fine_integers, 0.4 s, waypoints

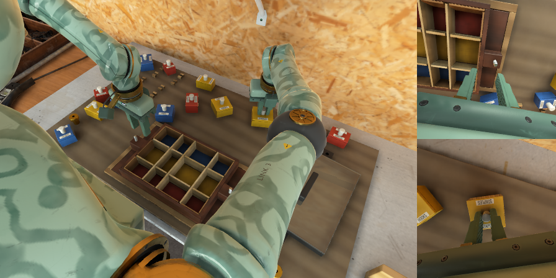R 702 -104 61, 15 9 -98, 50 -87 0, 15. L 411 140 108, 1 -1 -100, 8 100 -1, 36. Base. Camera 114 -270 639, 53 34 -78, 54 -84 0
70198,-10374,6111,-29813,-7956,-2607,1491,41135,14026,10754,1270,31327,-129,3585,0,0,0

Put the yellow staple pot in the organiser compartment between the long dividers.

69823,-10262,9494,-29782,-8093,-2517,816,42170,24465,10558,1397,31353,26,3585,-6,-13,-3
